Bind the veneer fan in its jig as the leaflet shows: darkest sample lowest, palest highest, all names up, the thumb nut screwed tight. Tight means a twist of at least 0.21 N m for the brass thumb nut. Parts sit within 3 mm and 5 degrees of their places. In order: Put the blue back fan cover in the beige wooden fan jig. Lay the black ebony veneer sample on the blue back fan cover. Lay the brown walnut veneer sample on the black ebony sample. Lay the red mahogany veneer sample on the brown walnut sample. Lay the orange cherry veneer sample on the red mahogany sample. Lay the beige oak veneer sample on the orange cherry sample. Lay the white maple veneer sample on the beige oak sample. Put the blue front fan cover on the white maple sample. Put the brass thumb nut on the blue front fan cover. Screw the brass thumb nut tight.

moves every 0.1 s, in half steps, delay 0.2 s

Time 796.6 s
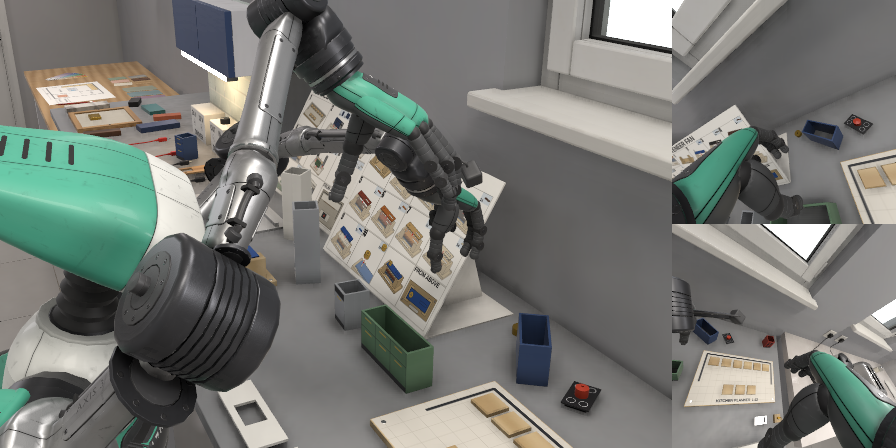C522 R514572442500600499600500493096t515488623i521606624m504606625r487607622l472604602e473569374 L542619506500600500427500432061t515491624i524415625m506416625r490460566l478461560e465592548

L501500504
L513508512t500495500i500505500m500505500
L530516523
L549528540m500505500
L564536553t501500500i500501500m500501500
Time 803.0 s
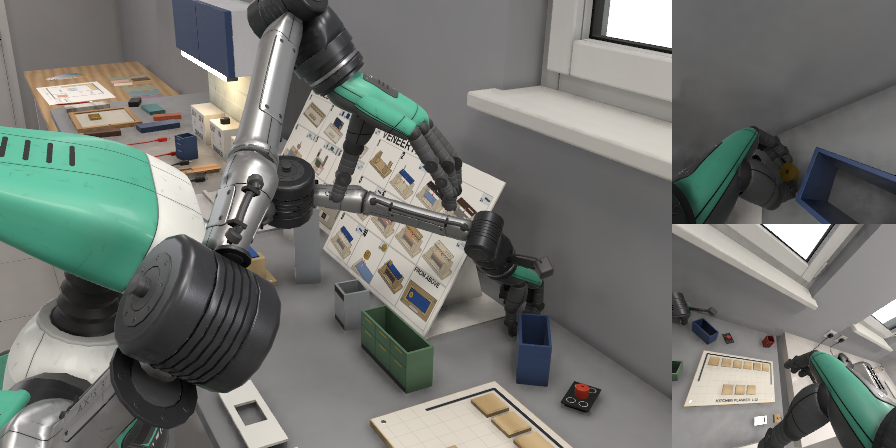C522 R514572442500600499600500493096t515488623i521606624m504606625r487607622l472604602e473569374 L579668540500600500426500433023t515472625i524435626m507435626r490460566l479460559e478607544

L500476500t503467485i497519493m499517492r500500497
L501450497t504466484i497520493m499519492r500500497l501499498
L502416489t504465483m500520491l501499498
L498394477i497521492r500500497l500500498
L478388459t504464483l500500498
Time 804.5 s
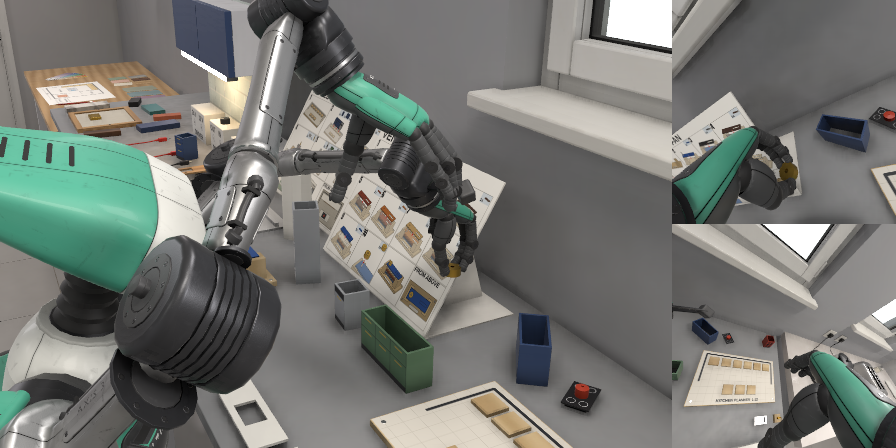C522 R514572442499600499600501493096t515488623i521606624m504606625r487607622l472604602e473569374 L542630525501600501427501432018t515469624i524436625m506435625r490458556l478458551e456604557

L432472617501480504500
L429474614501478502500
L427478608503478501500t504471488i497516495
L434486588501482502500e466544506
Re499500498 L448494566501486502500t504470487i497516494m500516493e465522502
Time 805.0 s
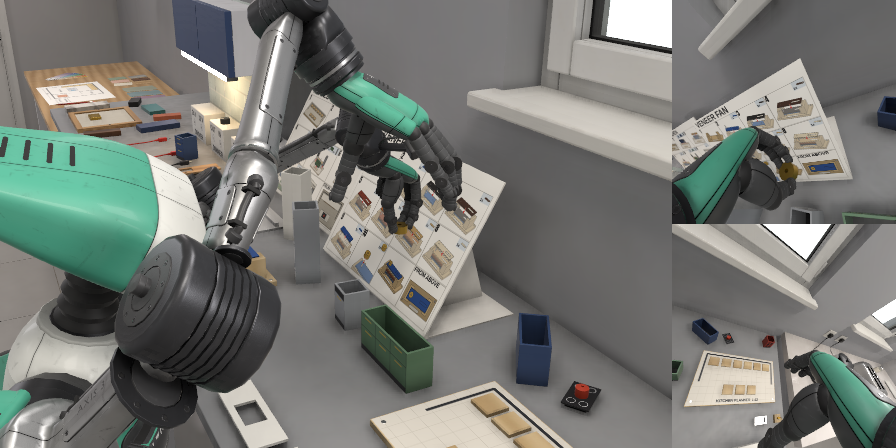C522 R514572442499600499600501493096t515488623i521606624m504606625r487607622l472604602e473569374 L523622552501600500437500422018t515469624i524436625m506435625r489457556l478458551e442619563

L456496554501488502500e461508504
Re497498499 L455496553503488501500t503471488m500515494e460506502
L439490567502486499500e449510502
L418496585501482502500e440516499
Re503504503 L406492598500480500500e437518496
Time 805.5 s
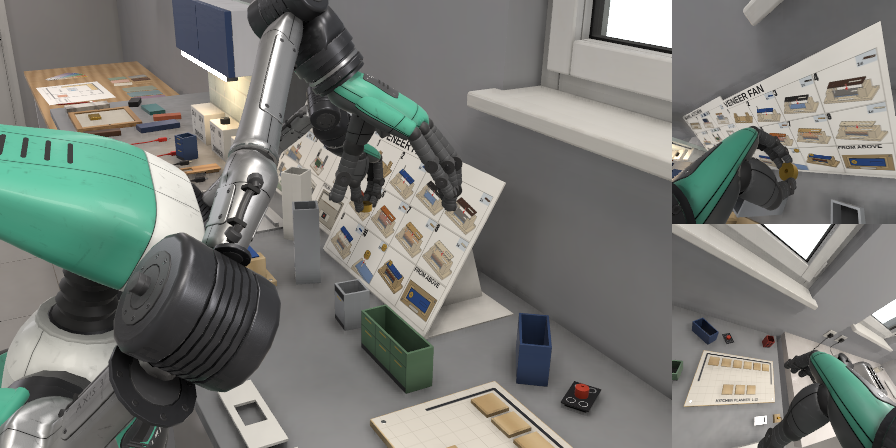C522 R514572442499600499600500493096t515488623i521606624m504606625r487607622l472604602e473569374 L511621568500600499447500415018t515469624i523436625m506435625r489457556l478458551e432626564

L404494599500478500500e442518494
L403496595503478501500e450522491
L402496592503478501500e453522489
L395502585502478499500e455524487
L390508577500478500500e450522484
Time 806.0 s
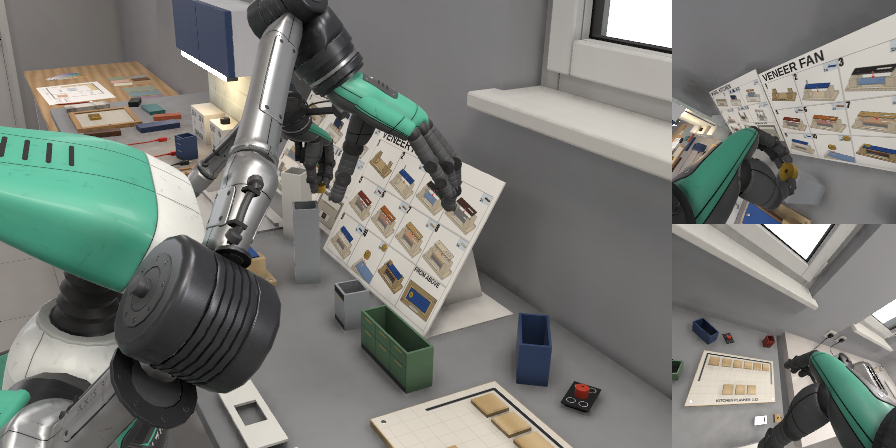C522 R514572442499600499600500493096t515488623i521606624m504606625r487607622l472604602e473569374 L487619593500600500463500407018t515469624i523436625m506435625r489457556l478458551e418630562

L384512568500478500500
L382518561501478502500
L382528556503478501500
L386542550502480499500
L410566539500482500500e444536463
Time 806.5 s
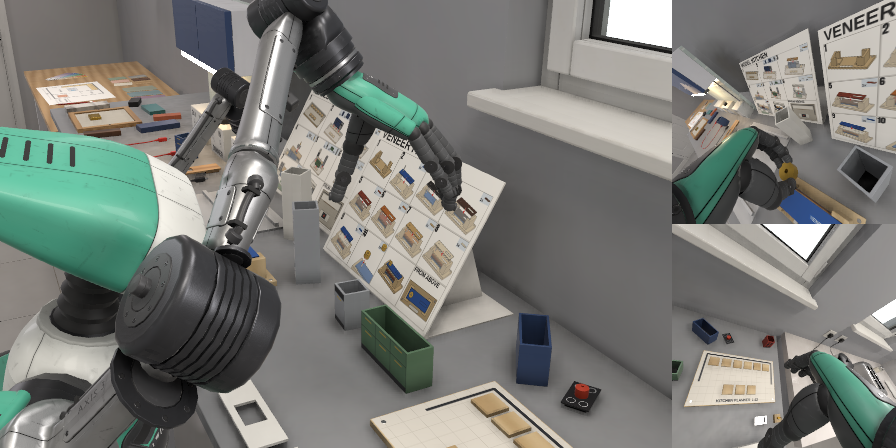C522 R514572442499600499600500493096t515488623i521606624m504606625r487607622l472604602e473569374 L462621610501600500479500402018t515469624i523436625m506435625r489457556l478458551e406636558

L438588527500484500500
L469584514501488502500
L489566504500492500500
L500536500
L501514497
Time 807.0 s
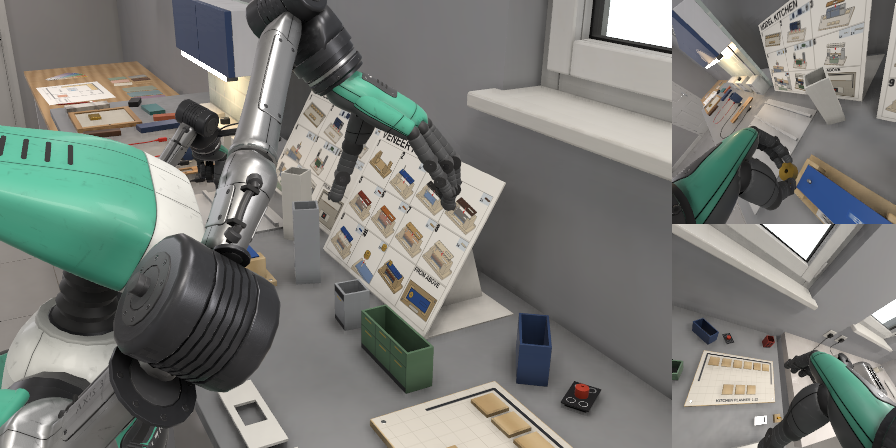C522 R514572442500600499600500493096t515488623i521606624m504606625r487607622l472604602e473569374 L439639620500600500496500400018t515469624i523436625m506435625r489457556l478458551e394646549

hold
hold
hold
L503516497
L504532494
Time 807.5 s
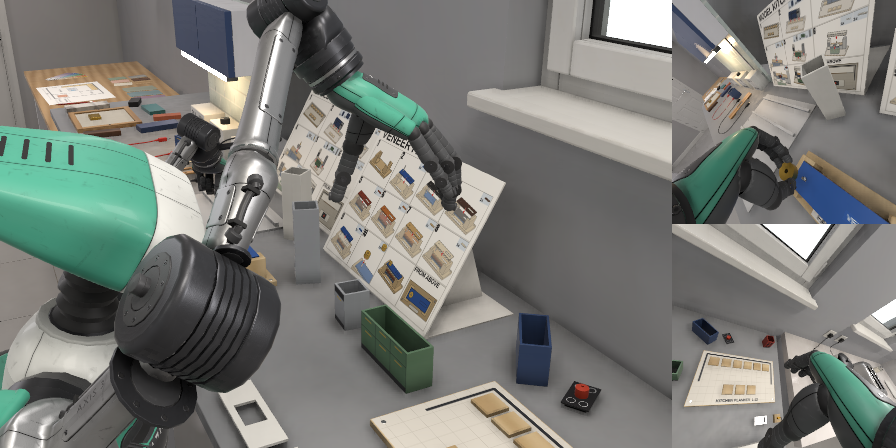C522 R514572442500600499600500493096t515488623i521606624m504606625r487607622l472604602e473569374 L439644620500600500498500400018t515469624i523436625m506435625r489457556l478458551e393648548

L504538494
L502532495500502500500
L501518497
L499506498
hold
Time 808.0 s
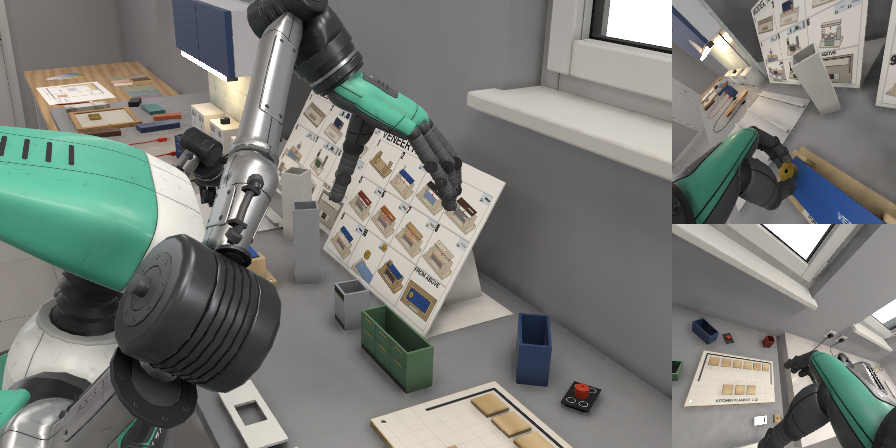C522 R514572442500600499600500493096t515488623i521606624m504606625r487607622l472604602e473569374 L440651619500600500497500400018t515469624i523436625m506435625r489457556l478458551e391651545

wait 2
L500500500
L501502502
L501504502
L498504501
L497504499
L499504498
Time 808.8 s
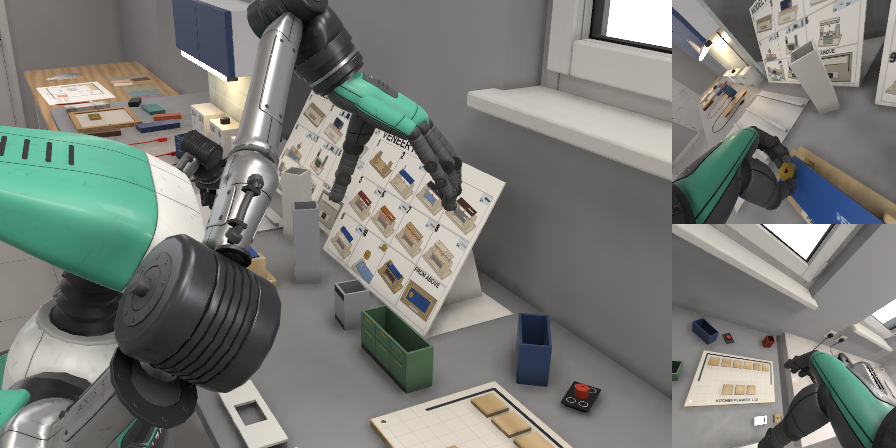C522 R514572442500600499600500493096t515488623i521606624m504606625r487607622l472604602e473569374 L440652619500600500497500400018t515469624i523436625m506435625r489457556l478458551e391652545

L500506500t502472488i498515494
L500506500
L500506500
L500504500t503470488i498515495m499516493
L500498500t504468487i498516495
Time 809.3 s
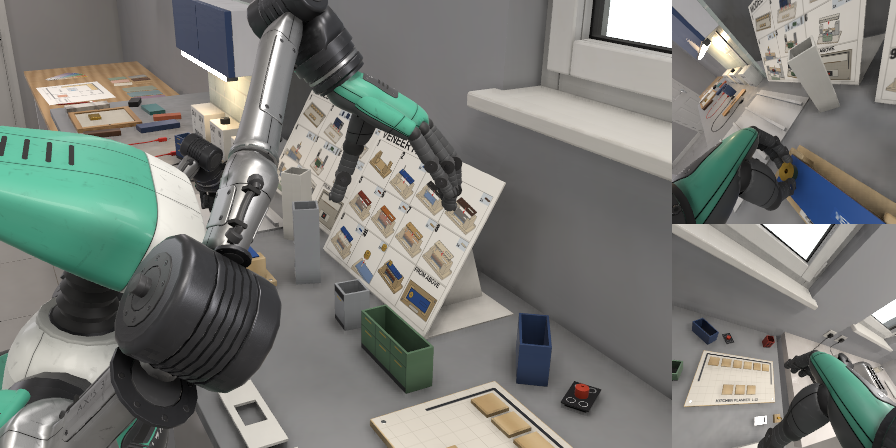C522 R514572442500600499600500493096t515488623i521606624m504606625r487607622l472604602e473569374 L440653619500600500497500400018t514469624i523436625m506435625r489457556l478458551e391653544

hold
L500500500
hold
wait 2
L500500500500504500500t503471488i497515494m500515493
L500500500500506500500t501487496i499507498m500507498
